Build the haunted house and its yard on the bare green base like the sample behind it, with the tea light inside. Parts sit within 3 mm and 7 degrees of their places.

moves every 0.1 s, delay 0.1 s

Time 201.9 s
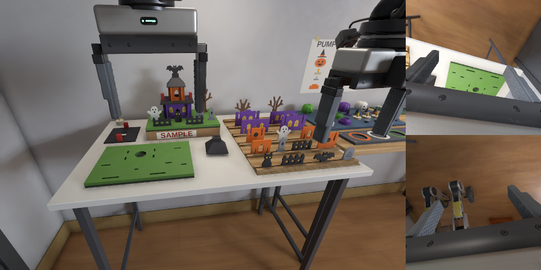C527 R560540317500600500598500522110e607496264 L483529316500600500402500478110e432488266 E487527

hold
R500498500 L500498500
R500492500e500492500 L500492500e500492500
R500484500e500484500 L500484500e500483500
R500478500e500478500 L500478500e500478500
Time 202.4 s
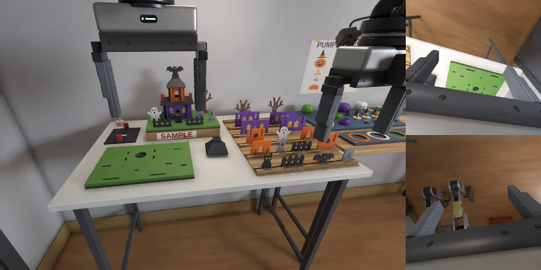C527 R560539317500600500598500522110e607496264 L483528316500600500402500478110e433488266 E487527

R500474500e499477500 L500474500e501478500
R500474500e499477500 L500474500e501478500
R500477500e499478500 L500477500e501478500
R500480500e500479500 L500480500e500479500
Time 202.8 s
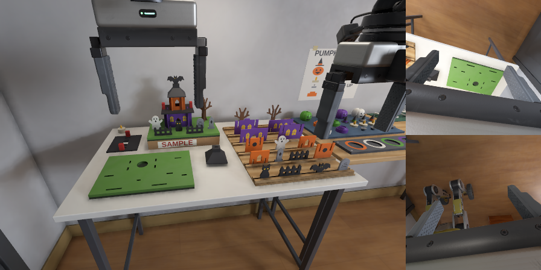C527 R560538317500600500598500522110e606497264 L483527316500600500402500478110e433489266 E487527

R500480500e500479500 L500480500e500479500
R500480500e500479500 L500480500e500479500
R500480500e500479500 L500480500e500479500
R500480500e500480500 L500481500e500480500
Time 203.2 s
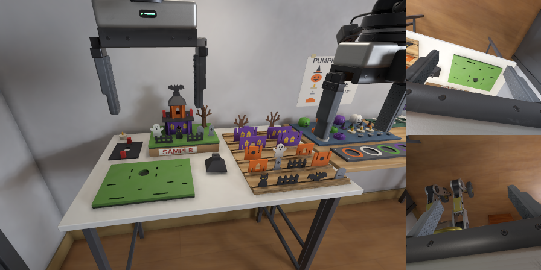C527 R560538317500600500598500522110e606496264 L483527316500600500402500478110e433487266 E487527

R500484500e501482501 L500484500e499481501
R500491500e502487501 L500490500e498485501
hold
hold
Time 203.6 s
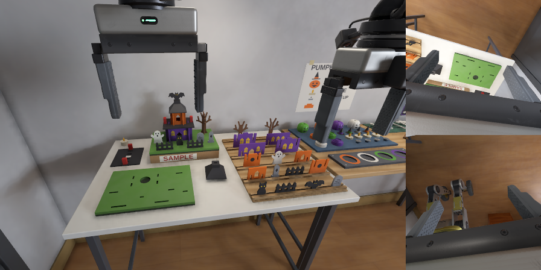C527 R560540317500600500598500522110e607496264 L483529316500600500402500478110e432488266 E487527

L500500500
hold
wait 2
R502499500500501500500
R506499500501503500500
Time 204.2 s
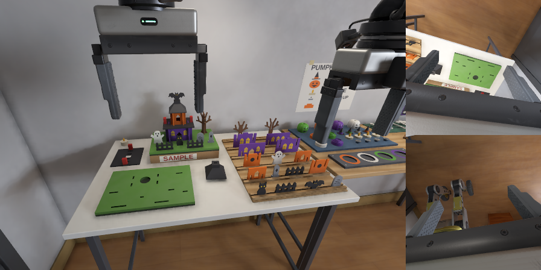C527 R560540317500600500598500522110e607496264 L483529316500600500402500478110e432488266 E487527

R510500500501506500500
R514501499501508500500e505502491
R517501499501510500500e506503488
R520501498501512500500e509506487
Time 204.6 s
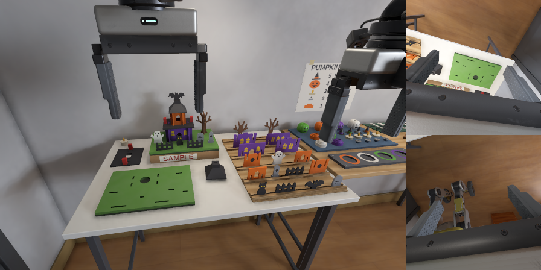C527 R564540317500600501599500514110e609497262 L483529316500600500402500478110e432488266 E487527

R523503497501514501500e510508486
R524504497502516501500e511510485
R525506496501517501500e512512485
R526508495501518502500e512514485
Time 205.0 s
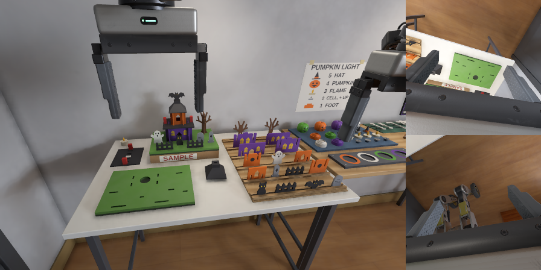C527 R573541316499600503600501493110e613501256 L483529316500600500402500478110e432488266 E487527

R526511494500518502500e513517484
R525513493500518503500e513520486
R523515494499519503500
R520518494499519503500
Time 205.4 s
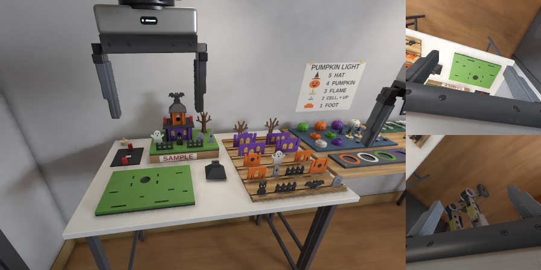C527 R584545314496600505594505467110e619508249 L483529316500600500402500478110e432488266 E487527

R516520495498518504500e511525492
R513521496498517504500e511529496
R509523497497516504500e509527498
R505523498497515503500e507525501
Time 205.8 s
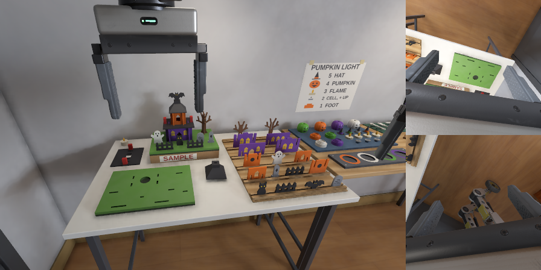C527 R592555311491599504579510440110e624522245 L483529316500600500402500478110e432488266 E487527

R501523500497514502500e506526504
R497522502496512502500e504524509
R494520503496511502500e503522510
R492518504497510500500e502520511
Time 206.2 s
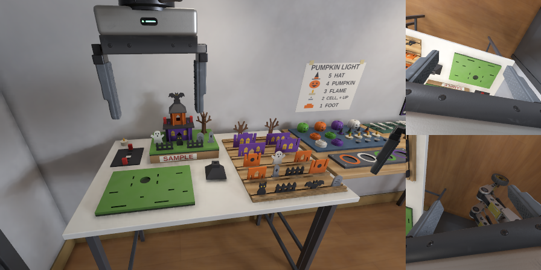C527 R592565311487599501565509425110e626532248 L483529316500600500402500478110e432488266 E487527

R491516505498508499500e500516514
R490515506498507499500e500514514
R489512506498507498500e499512515
R489510506498507497500e499508515
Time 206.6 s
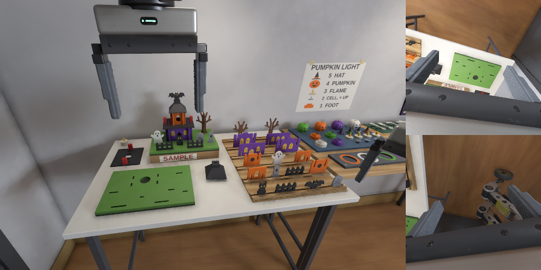C527 R589571313488599499556506418110e626537252 L483529316500600500402500478110e432488266 E487527

R490508506499506497500e498506514
R491506506500505497500e498504513
R492504506500504496500
R492503505500504496500
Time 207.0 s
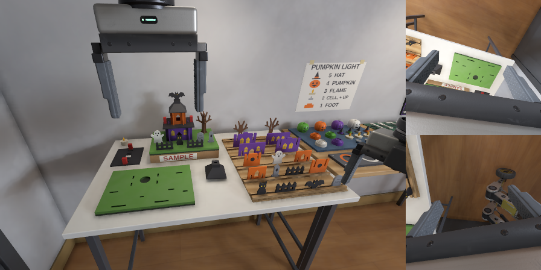C527 R584575316493600499548502412110e625540260 L483529316500600500402500478110e433488266 E487527

R494502504501503497500
R495501504501503497500
R496501504501503497500
R497501503e499498504
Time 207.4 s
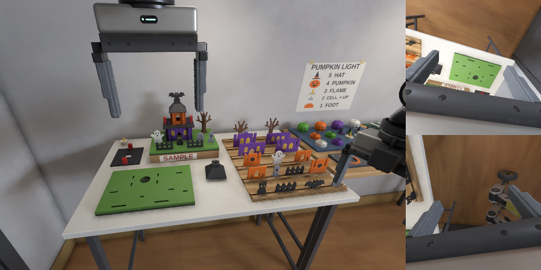C527 R581575318498600500544500410110e624541264 L483529316500600500402500478110e433488266 E487527

R499500501500501499500e499497502
R499500500e500498501
Re500500501
hold
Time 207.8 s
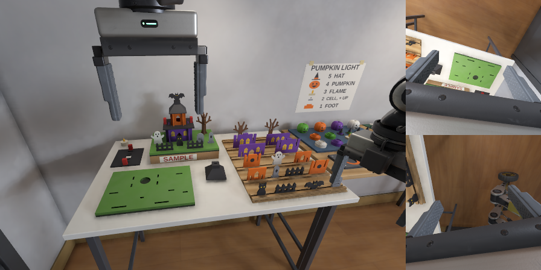C527 R580577319500600500542500409110e624541264 L483530316500600500402500478110e432488266 E487527

hold
R500500500500500500460 L498501500500500500460
R500500500500500500460 L487507500500500500460
R500500500500500500460 L474515500500499500460
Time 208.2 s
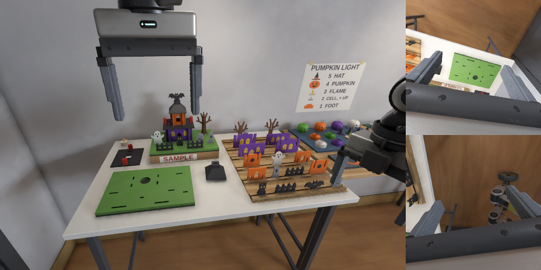C527 R580577319500600500542500409075e623541265 L480531316500600500402500478070e430488266 E487527

R500500500500500500460 L463522500500498500488
R500500500500500500460 L457526500500498500500e463508491
R500500500500500500486 L454527500500498500500e463509489
L454527500500497500500e465511489
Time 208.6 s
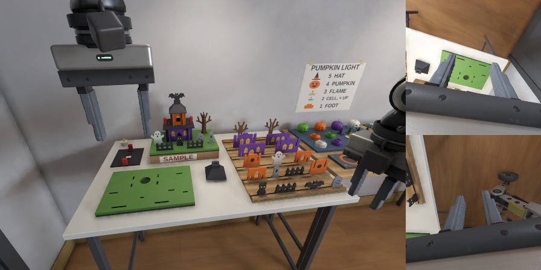C527 R580577319500600500542500409024e624541264 L463541316500600500403500475058e415492262 E487527

L454527500500497500500e467513489
L454527500500497500500e468515489
L454527500500497500500e470516488
L454527500500497500500e473516488
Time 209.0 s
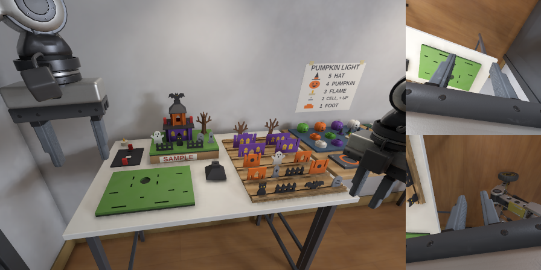C527 R580577319500600500542500409024e624541264 L443553316501600500404501470058e400498257 E487527

L454527500500498501500e475517488
L454527500500498501500e477517488
L454527500500497500500e479517488
L454527500500497500500e480519488
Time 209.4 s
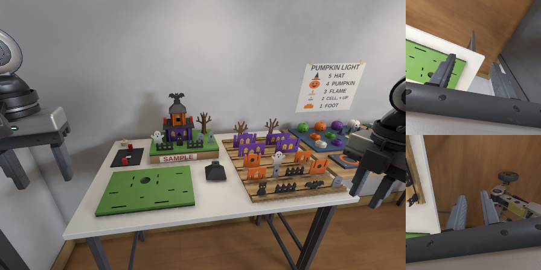C527 R580577319500600500542500409024e624541264 L423565316500600500406500467058e390505251 E487527

L454527500500497500500e479526490
L454527500500497501500e480526489
L454527500500497501500
L455527501500497500500e486524492
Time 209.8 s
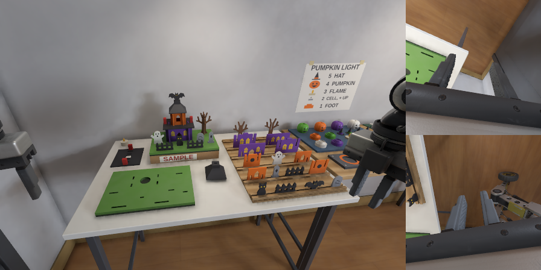C527 R580577319500600500542500409024e624541264 L403577316500600500407500463058e382516247 E487527

L455527501500497500500
L454527500500497500500
L454527500
L456526500500498501500
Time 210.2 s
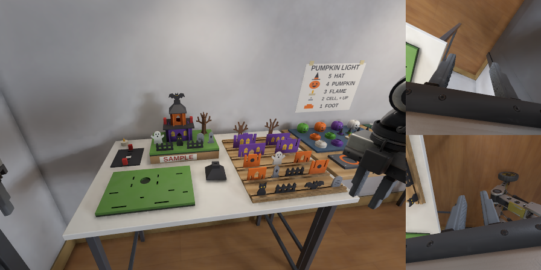C527 R580577319500600500542500409024e624541264 L383589316501600500409501459058e378525245 E487527

L465524500
L477521500
L488512500
hold
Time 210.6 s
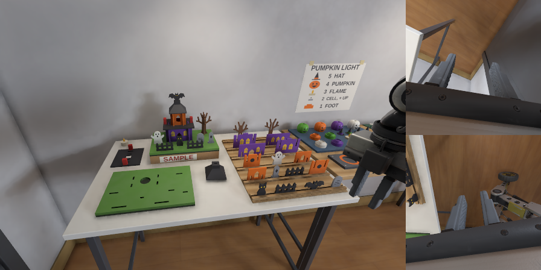C527 R581577319500600500542500409024e624541264 L372598316500600499409500458058e377529245 E487527

hold
hold
hold
hold
B505500498
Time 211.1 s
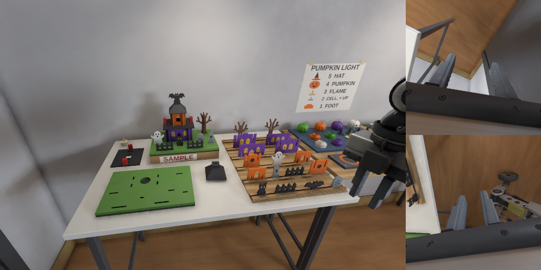C527 R580577319500600500542500409024e624541264 L372597316500600500409500458058e377529245 E487527

B515500493
B526500488
B536499484
R500500501 L500501501 B545499481
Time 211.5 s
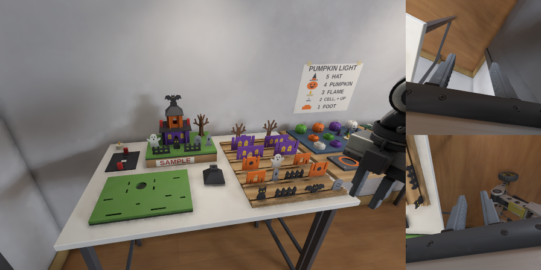C527 R580577319500600500542500409024e624541265 L372597316500600500409500458058e377529245 E487527

B552499477
B558499474
B563498472
L501500501 B567498471
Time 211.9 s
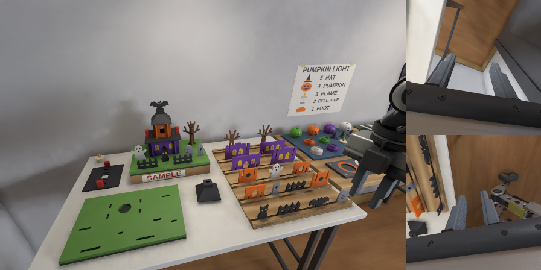C527 R581577319500600500542500409024e624541265 L372597316500600500409500458058e377529245 E487527

B568498470
B567498470
B565498471
B561499473
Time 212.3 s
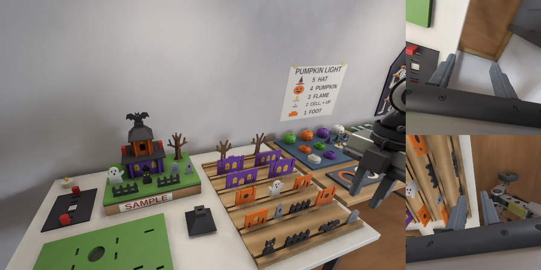C527 R580577319500600500542500409024e624541264 L372598316500600500409500458058e377529245 E487527

B556499475
B549499478
R501500499 B542499481
R500500499 L499499499 B532500485
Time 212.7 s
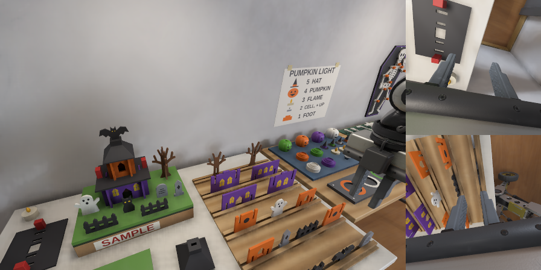C527 R581577319500600500542500409024e624541264 L372598316500600499409500458058e377529245 E487527

B522500490
B512500495
hold
L501500499
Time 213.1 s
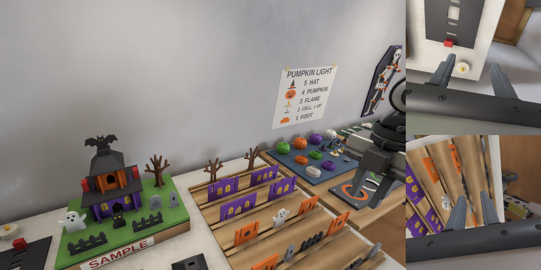C527 R580577319500600500542500409024e624541264 L372597316500600499409500458058e377529245 E487527

hold
L500500500
R500500501
hold
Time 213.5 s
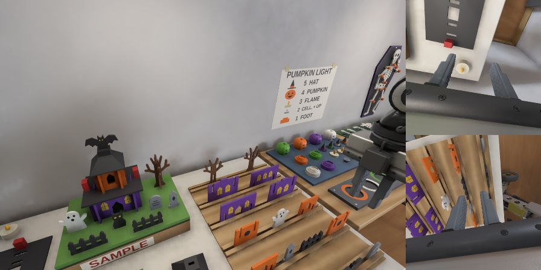C527 R580577319500600500542500409024e624541264 L372597316500600500409500458058e377529245 E487527

hold
E500502
E497519
E491547
E486574
E484585
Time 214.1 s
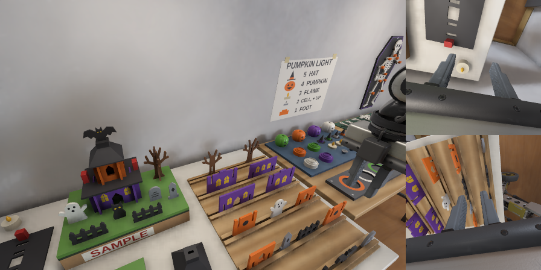C533 R579574321500600500544500410024e623539267 L370595313500600500410500456058e376527243 E486533

E487572
E492545
hold
hold
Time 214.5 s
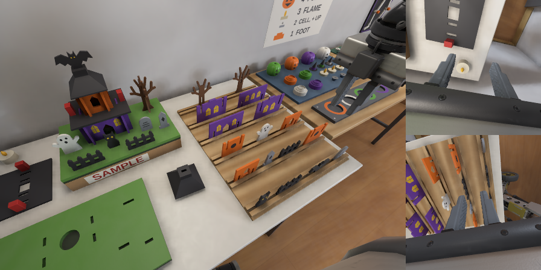C550 R574568326500600500548500413024e621532275 L366588308500600500412500452058e376520238 E483549

hold
hold
hold
hold
L496505512
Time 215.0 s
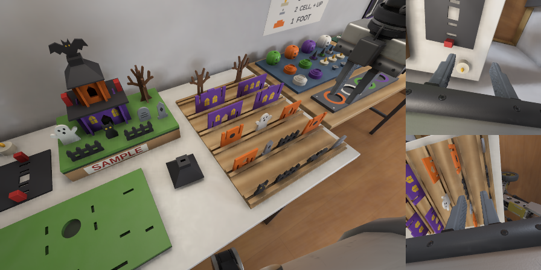C550 R573567326500600500549500413024e620532275 L366588308500600500412500452058e376520238 E483550

L493511525
L491519534
L490524535
L492526526
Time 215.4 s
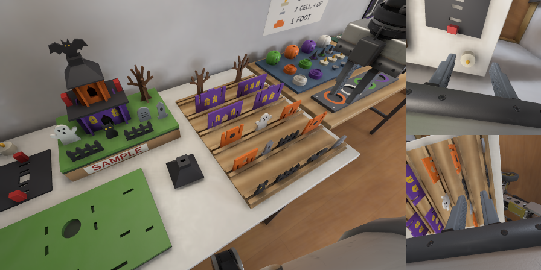C550 R573567326500600500549500413024e620532275 L362595321500600499412500452058e382526253 E483550

L496524514501500500500
L498515505
hold
hold
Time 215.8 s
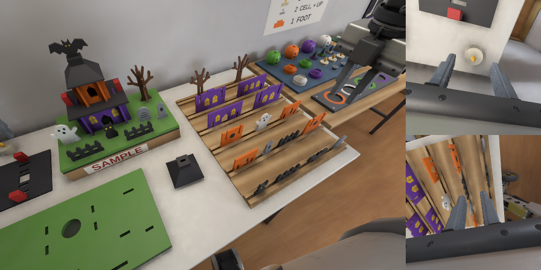C550 R574567326500600500549500413024e621532275 L361602325501600500412500452058e385531259 E483550

hold
L499508500
L499517500
L500521500
L500518500
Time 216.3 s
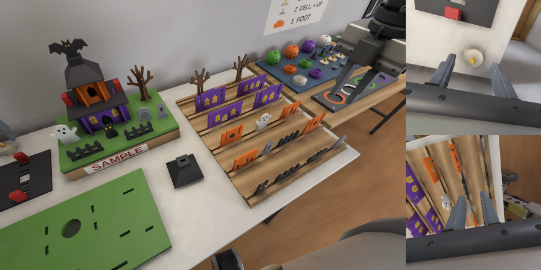C550 R573567326500600500549500413024e620532275 L361606324500600500412500452058e385533259 E483550

L500510500
hold
hold
L500500500500500500473
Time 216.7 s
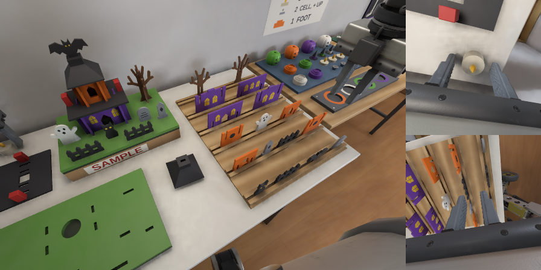C550 R573567326500600500549500413024e620532275 L361610324500600500412500452058e386536260 E483550

hold
hold
hold
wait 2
L501491499e498490498
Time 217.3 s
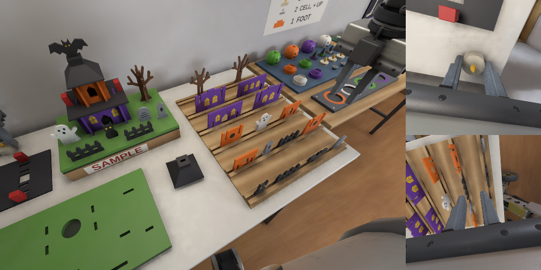C550 R573567326500600500549500413024e620532275 L361611324500600500412500452035e386536260 E483550

L503481498
L510474492
L520473485
L529476478
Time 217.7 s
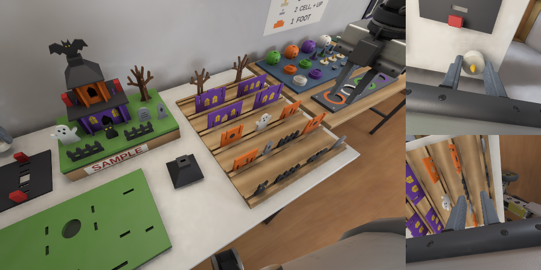C550 R574567326500600500549500413024e620532275 L365601321500600500412500452035e382527253 E483550

L537482473
L540489470e488484469
L541493469
L542497469
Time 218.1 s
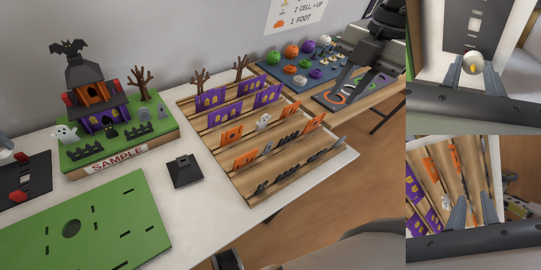C550 R574567326500600500549500413024e620532275 L382595309500600501412500452035e376520239 E483550

L542500469e492505477
L542502469
L541502469
L541502469
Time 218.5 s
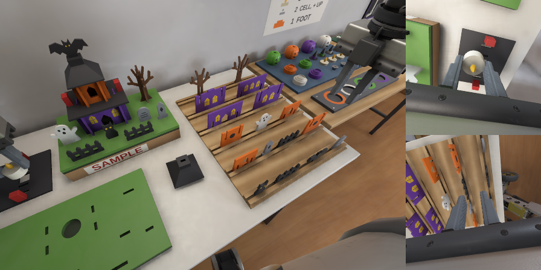C550 R574567326500600500549500413024e620532275 L400595295500600500412500452035e373522231 E483550

L542502469
L542503469
L541504469e502498503
L540508470
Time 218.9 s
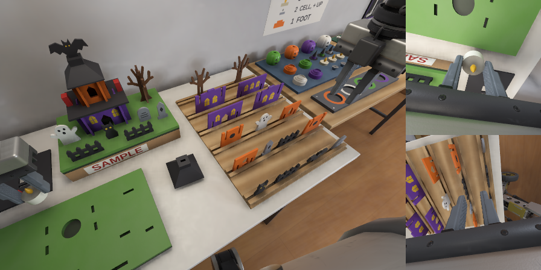C550 R573567326500600500549500413024e620532275 L418597282500600500412500452035e373522229 E483550

L538512472
L528518479
L517519488
L508513495
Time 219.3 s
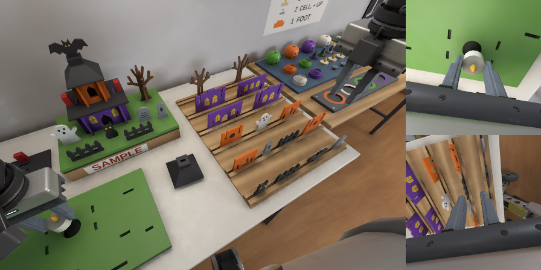C550 R573567326500600500549500413024e620532275 L430603273500600500412500452035e374524235 E483550

hold
hold
hold
L500501500
L500503500
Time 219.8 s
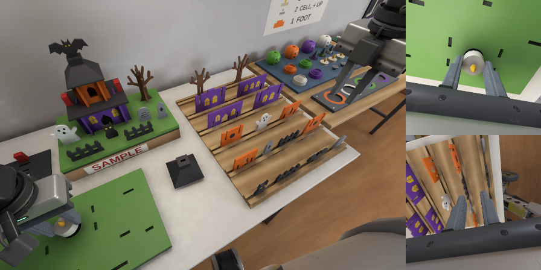C550 R573567326500600500549500413024e620532275 L431605272500600500412500452035e374524235 E483550

L500505500
L499506500
L500506500
L500506500
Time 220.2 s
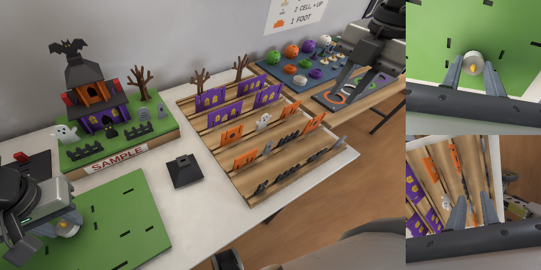C550 R573567326500600500549500413024e620532275 L431607272500600500412500452035e374525236 E483550

L500505500e499508499
L500505500
L500504500
hold
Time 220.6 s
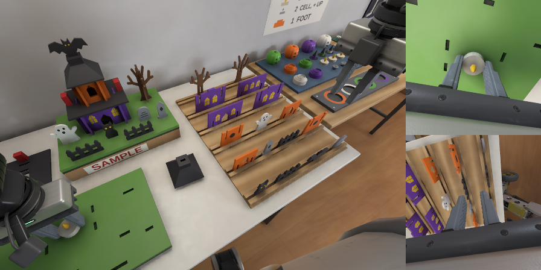C550 R574567326500600500549500413024e620532275 L431609272500600500412500452035e374527236 E483550

L500501500
hold
L500501500500500500517
hold
hold
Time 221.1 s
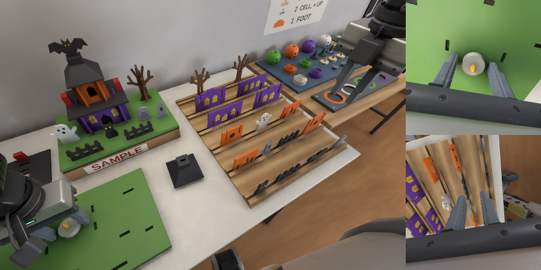C550 R573567326500600500549500413024e620532275 L431609272500600500412500452052e374528236 E483550

hold
R500504509500505500500 L499485500
R499509519500510500500 L497470500500501500482
R498512524500513500500 L495469500500507500500
R498511525500515500500 L492476500500513500500
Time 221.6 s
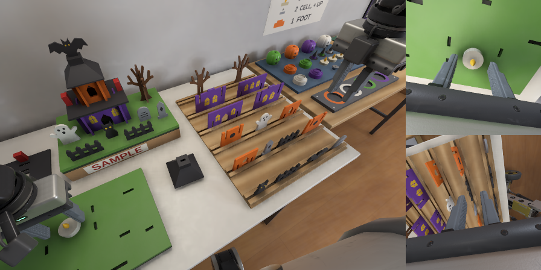C550 R573569332500600500540500408024e618533280 L430601273500600500412500453035e373524232 E483550

R499511525500516500500 L490481499500517500500
R499512526500516500500 L490485499500519501500
R499512526501516499500 L490488499500519501500
R498512525501515499500 L489489500500519500500
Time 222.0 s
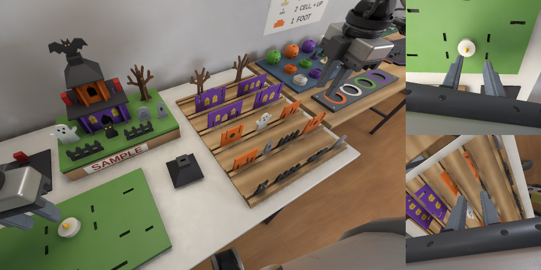C550 R573574343500600499517499401024e614536287 L426593272500600501403500478034e372523225 E483550

R499513521500510500500 L487489499499519500500
R499514516500505500500 L486489499500519500500
R500509509501502500500 L486490499500519500500
L486491499500519500500
